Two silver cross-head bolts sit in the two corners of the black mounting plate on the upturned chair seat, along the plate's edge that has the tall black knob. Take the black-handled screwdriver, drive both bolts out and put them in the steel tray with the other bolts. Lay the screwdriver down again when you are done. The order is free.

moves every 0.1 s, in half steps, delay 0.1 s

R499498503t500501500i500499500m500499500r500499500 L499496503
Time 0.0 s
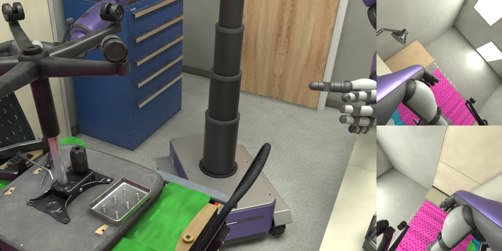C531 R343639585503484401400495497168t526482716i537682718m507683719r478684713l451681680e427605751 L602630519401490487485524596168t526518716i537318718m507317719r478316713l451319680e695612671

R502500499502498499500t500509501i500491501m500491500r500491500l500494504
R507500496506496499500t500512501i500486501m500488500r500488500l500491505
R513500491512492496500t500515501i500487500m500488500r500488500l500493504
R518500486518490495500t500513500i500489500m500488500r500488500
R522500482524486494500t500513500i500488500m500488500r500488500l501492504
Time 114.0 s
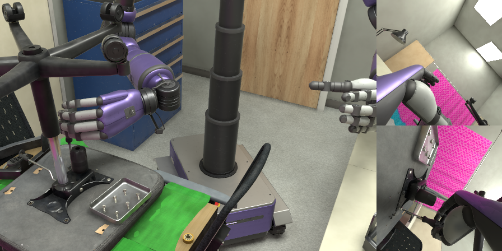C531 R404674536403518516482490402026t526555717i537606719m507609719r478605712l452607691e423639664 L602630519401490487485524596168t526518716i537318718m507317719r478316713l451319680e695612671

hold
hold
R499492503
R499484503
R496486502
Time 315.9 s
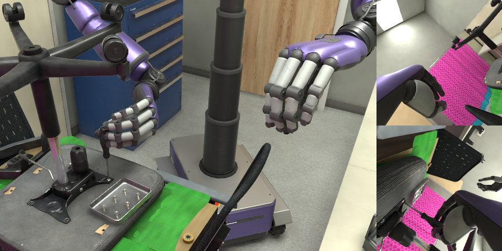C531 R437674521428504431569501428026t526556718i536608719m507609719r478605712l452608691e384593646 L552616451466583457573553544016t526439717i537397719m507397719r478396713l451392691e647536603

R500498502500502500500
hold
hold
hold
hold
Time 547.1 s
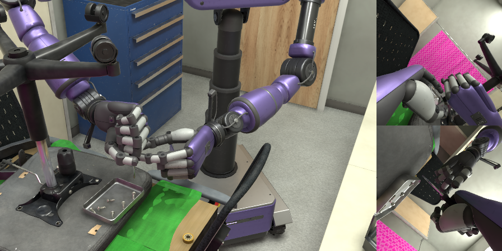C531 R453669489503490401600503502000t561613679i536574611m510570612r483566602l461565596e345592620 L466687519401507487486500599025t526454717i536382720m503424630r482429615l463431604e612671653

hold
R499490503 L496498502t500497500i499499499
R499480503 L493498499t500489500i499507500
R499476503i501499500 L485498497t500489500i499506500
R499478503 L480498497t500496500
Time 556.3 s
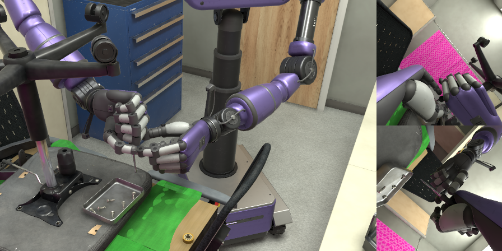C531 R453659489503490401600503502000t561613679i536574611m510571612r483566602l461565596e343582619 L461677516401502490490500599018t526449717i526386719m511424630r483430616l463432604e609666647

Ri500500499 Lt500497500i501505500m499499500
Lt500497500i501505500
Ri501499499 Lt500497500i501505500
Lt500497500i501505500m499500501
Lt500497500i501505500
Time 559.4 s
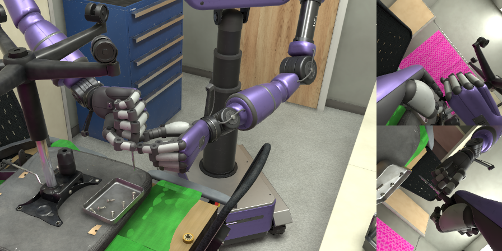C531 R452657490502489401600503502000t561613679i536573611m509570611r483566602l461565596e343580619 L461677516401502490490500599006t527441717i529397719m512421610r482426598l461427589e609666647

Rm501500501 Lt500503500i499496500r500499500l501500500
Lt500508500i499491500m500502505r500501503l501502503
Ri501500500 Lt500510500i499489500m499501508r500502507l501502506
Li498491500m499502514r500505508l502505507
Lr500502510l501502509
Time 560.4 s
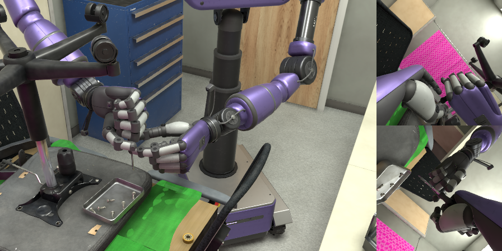C531 R452657490503490401600503502000t561613679i536573611m510570612r483566602l461565596e342579619 L461677516401502490490500599024t526453718i527382719m511424627r483430614l462431603e609666647

hold
L508498502
L521498505
L540498506
L554498508
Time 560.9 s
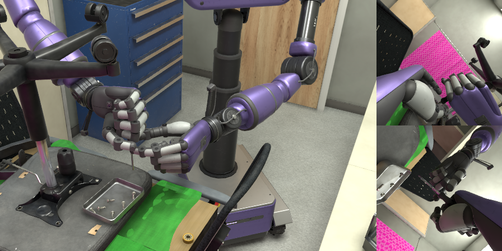C531 R452657490503489401600503502000t561613679i536573611m510570612r483566602l461565596e342579619 L464677516401503490489500599024t526453718i527382719m511424630r483430615l463432604e614667647

L547500502499500498500
L529506496496500493500
L518512488492500486500
Ri499500499 L524520481492498477500
L532524479492498472500
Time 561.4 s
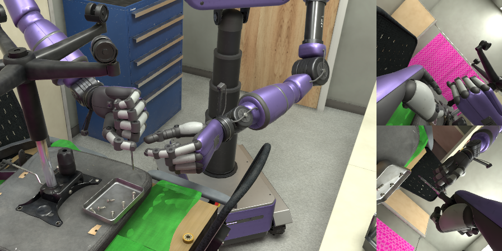C531 R452657490503490401600503502000t561613679i536573611m510570612r483566602l461565596e342579619 L473680514401511487488504599024t526453718i527382719m511424630r483430615l463432604e625666644

L534524479491498471500
L528524480488498470500e539450441
L527526479490496469500e534448441
L525522482492498472500e523452449
Ri501500500 L518516488494500480500e515460460
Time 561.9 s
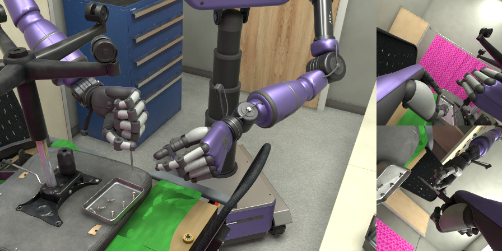C531 R452657490503490401600503502000t561613679i535573611m510570612r483566602l461565596e342579619 L482689508408535481485516598024t526453718i527382719m511424630r483430615l463432604e636657633

L509508495496500488500m499500500e505470470
L503504501e499482480
Le493490488
Li500501500
hold
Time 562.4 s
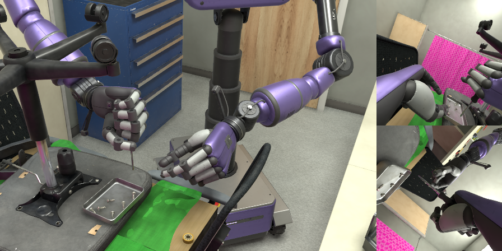C531 R452657490503490401600503502000t561613679i536573611m510570612r483566602l461565596e342579619 L485691506411541479486519597024t526453718i527383719m511424630r483430615l463432604e638653630

R493500504 Li501500500m499499500
R484502504503502501500
R472506503504502503500
R463508504502504504500 Lm499500500
R452514503503506505500
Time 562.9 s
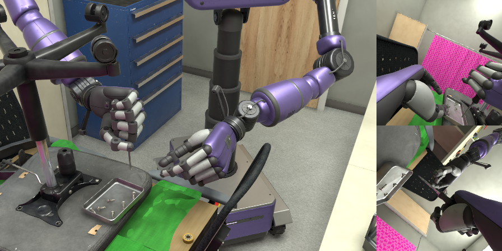C531 R448658490502491400600504501000t561613679i536573611m510570612r483566602l461565596e342575620 L484691506411541480486519597024t526453718i528383719m510424630r483430615l463432604e638653630

R443518503506508506500
R436518503506508506500 Lm499500500
R434518503506508506500i500500499 Li500501500
R434520503506508508500 Li501500500m498500500
R434520503506510508500 Li501500500m498500500
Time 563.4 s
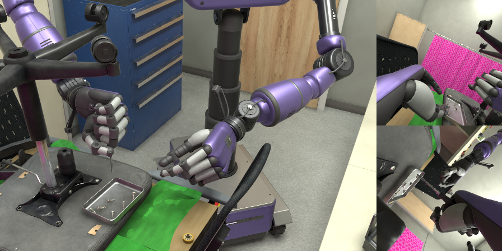C531 R432663491497496400599510496000t561613679i536573611m510570612r483566602l461565596e342565620 L484691506411541480486519597024t526453718i529383719m509424630r483430615l463432604e638653630

R452522503 Li501500500
R477528503
R494528501501504502500 Lm499500500
R499520503
R499508503 Li501500500m498500500
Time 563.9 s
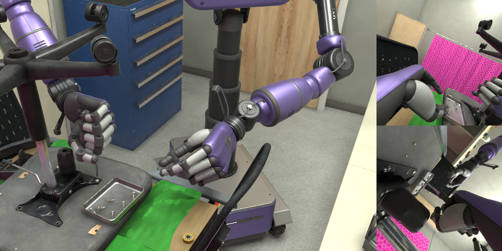C531 R424671491493498400599513493000t561613679i536573611m510570612r483566602l461565596e341568620 L484691506411541480486518597024t526453718i531383720m507424630r483430615l463432604e638653630

R500502504
hold
Lm498500500
Li500499500
hold
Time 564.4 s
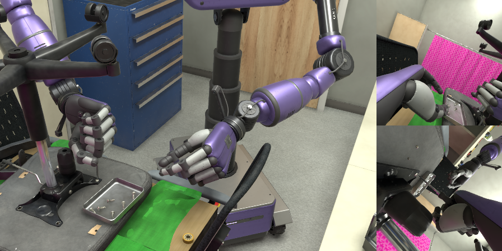C531 R424672491493498400599513492000t561613679i536573611m510570612r483566602l461565596e341568620 L484691506411541480486519597023t526453718i533384720m505423630r483430615l463432604e638653630

Li501499500m498500500
R496500502
R495502503 Lm498500500
R496504505
Ri499500500
R499500503
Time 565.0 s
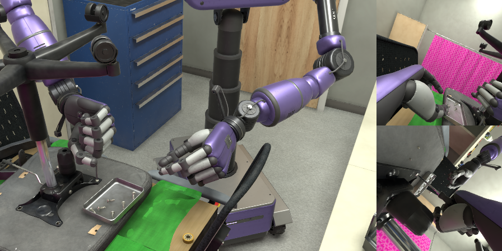C531 R423672491493498400599513493000t561613679i536573611m510570612r483566602l461565596e341569620 L484691506411541480486518597024t526453718i535383720m504424630r483430615l463432604e638653630

R499498503498500501500
R499500503
Ri501500500
hold
hold
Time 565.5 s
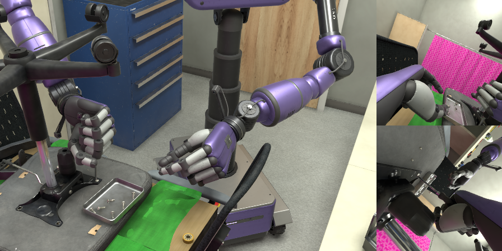C531 R423673491493498400599513493000t561613679i536573611m510570612r483566602l461565596e341569620 L484691506411541480486519597024t526453718i536383720m504424630r483430615l463432604e638653630

hold
R499494503
R499492503500500500500
R502494504
hold
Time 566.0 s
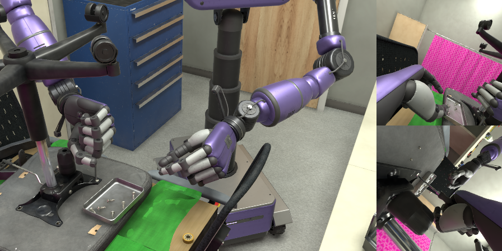C531 R423672491493498400599514493000t561613679i536573611m510570612r483566602l461565596e341568620 L484691506411541480486519597024t526453718i536383720m504424630r483430615l463432604e638653630

hold
hold
R502498504
R503498505
hold
R500500504
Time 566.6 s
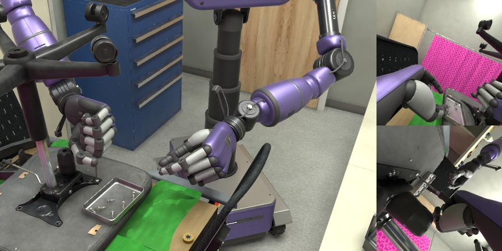C531 R423672491493498400599514492000t561613679i536573611m510570612r483566602l461565596e341569620 L484691506411541480486518597024t526453718i536383720m504424630r483430615l463432604e638653630

R499502503
hold
hold
hold
R501498502502500499500
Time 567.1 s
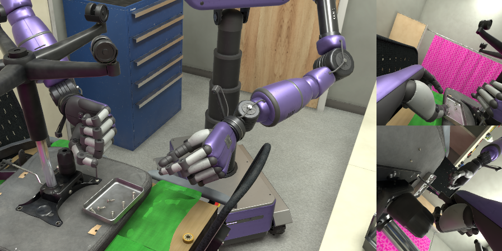C531 R423673491493498400599514493000t561613679i536573611m510570612r483566602l461565596e341569620 L484691506411541480486519597024t526453718i536383720m504424630r483430615l463432604e638653630

hold
R499498503
hold
hold
hold
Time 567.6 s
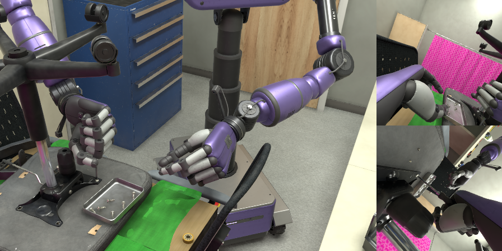C531 R423673491493498400599513493000t561613679i536573611m510570612r483566602l461565596e341569620 L484691506411541480486519597024t526453718i536383720m504424630r483430615l463432604e638653630

hold
R505498502
R507498501
R505498502i500501499
hold
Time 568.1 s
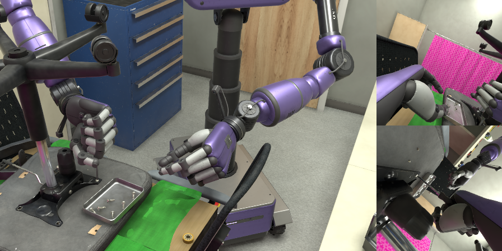C531 R424673491493498400599513492000t561613679i536573611m510570612r483566602l461565596e342570620 L484691506411541480486518597024t526453718i536383720m504424630r483430615l463432604e638653630

hold
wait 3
R499498503
hold
R499500503
R499500503498500501500i500499500
